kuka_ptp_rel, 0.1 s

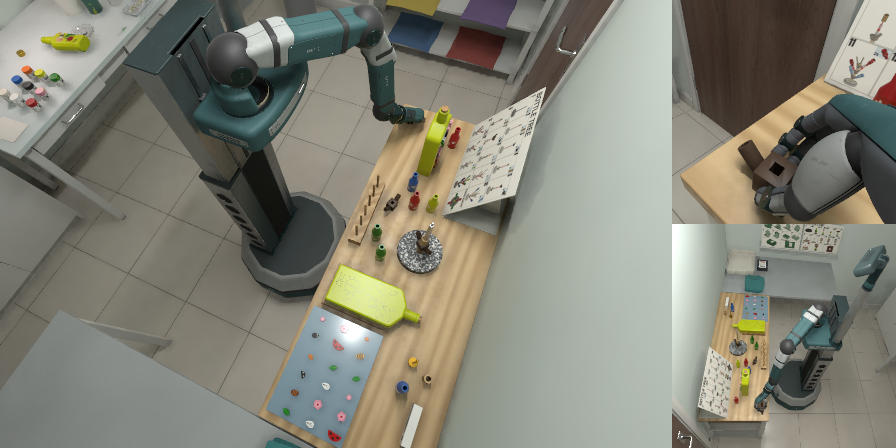R joints -52 92 81 -40 45, 391 478 23, -16 50 -85, 96 30 0, 28, tips 15 23 125, 21 68 125, 4 64 126. Torso joints 858. Base. Camera 569 -488 1163, -21 34 -91, 91 41 -6

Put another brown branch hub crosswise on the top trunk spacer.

GRIP(10.6)
SET_thumb({thumb_x 0.1, thumb_y 4.1, thumb_z -1.2})
SET_index({index_x 0.0, index_y -2.5, index_z -0.5})
SET_middle({middle_x 0.5, middle_y -1.2, middle_z -0.5})
